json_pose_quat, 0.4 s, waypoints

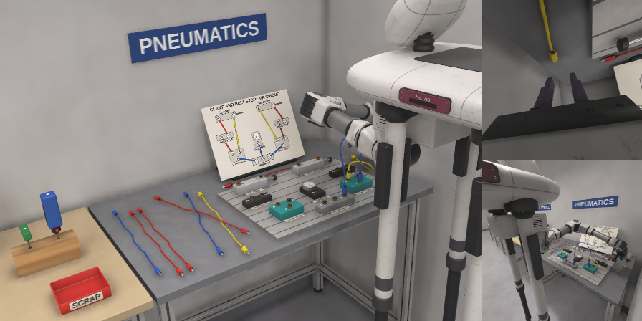R 790 -366 77, 64 -11 -76, 18 98 0, 31. Base. Camera -708 1072 892, 79 -47 -39, -53 -85 -6
{"arm": {"position": [0.790, -0.366, 0.077], "rotation": [0.344, 0.085, 0.935, -0.030], "gripper": 0.031}, "base": [0.000, 0.000, 0.000]}

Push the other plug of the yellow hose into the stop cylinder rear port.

{"arm": {"position": [0.797, -0.377, 0.014], "rotation": [0.376, 0.113, 0.918, -0.049]}}
